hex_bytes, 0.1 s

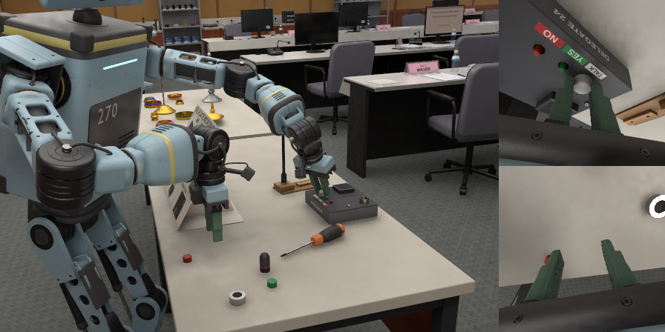R -100 500 1006, 0 100 1, 33 0 -95, 47. L 193 548 1346, 28 92 28, -73 1 69, 20. Base. Camera 608, -1 33 94, 100 4 0

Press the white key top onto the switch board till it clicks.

800800800800800800934800800800800800800FF8800800800
